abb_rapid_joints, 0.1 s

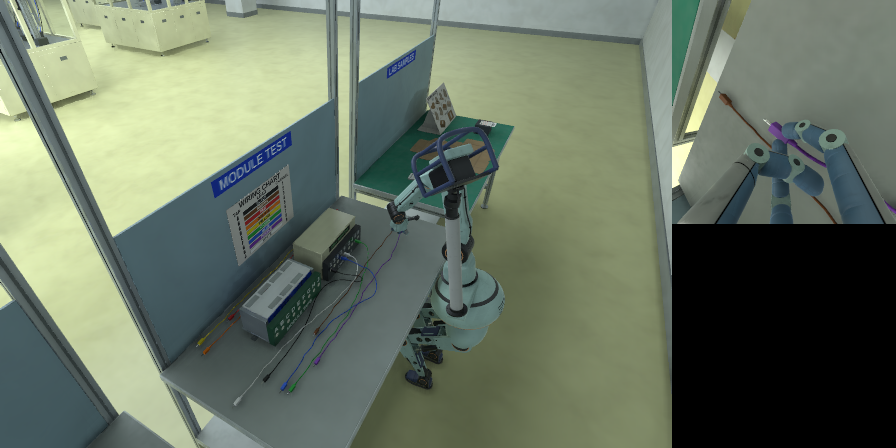R joints 0 -4 140 -52 43 -52, 281 -134 55, 4 -53 -85, -7 84 -53, 18, tips 0 28 101, 11 0 144, -11 0 144. Torso joints 130. Base. Camera -255 1433 1350, 41 -68 -61, -86 -50 -1
MoveAbsJ [0.1,-3.5,139.5,-51.6,42.6,-52.5], vmax, fine, tool0;
g_MoveTo 17.8;
Set_thumb [0.0,28.4,100.5];
Set_index [11.2,-0.3,144.1];
Set_middle [-11.0,0.3,144.2];
Set_torso [129.7];
Set_base [0.0,0.0,0.0];

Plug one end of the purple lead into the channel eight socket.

MoveAbsJ [-2.4,-8.0,140.7,-51.5,42.0,-59.6], vmax, fine, tool0;
g_MoveTo 13.9;
Set_thumb [0.0,28.3,100.6];
Set_index [-7.7,-3.1,133.7];
Set_middle [7.7,-2.7,133.8];
